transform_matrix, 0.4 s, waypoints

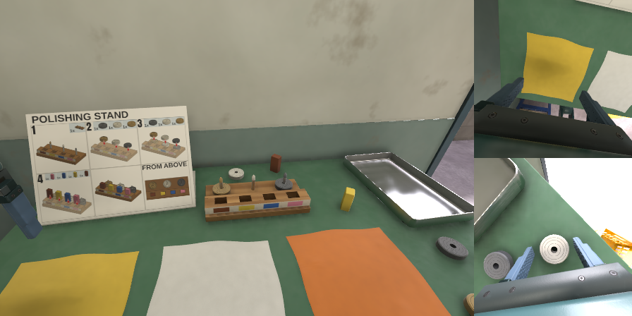R 346 -666 22, 29 -18 -94, -51 -86 1, 77. L 368 333 209, -1 0 -100, 1 -100 0, 110. Base. Head -6 31. Camera 119 -9 467, 85 -9 -52, -10 -99 0
right matrix: 0.811 -0.507 0.291 0.346 -0.474 -0.862 -0.180 -0.666 0.342 0.008 -0.939 0.022; gripper: 0.077
left matrix: 1.000 0.007 -0.006 0.368 0.007 -1.000 -0.001 0.333 -0.006 0.001 -1.000 0.209; gripper: 0.110
base: 0.000 0.000 0.000
head: -0.101 0.549

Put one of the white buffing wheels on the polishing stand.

right matrix: 0.811 -0.507 0.291 0.346 -0.474 -0.862 -0.180 -0.665 0.342 0.008 -0.940 0.017
left matrix: 1.000 0.007 -0.006 0.368 0.007 -1.000 -0.001 0.332 -0.006 0.001 -1.000 0.209
head: -0.100 0.551
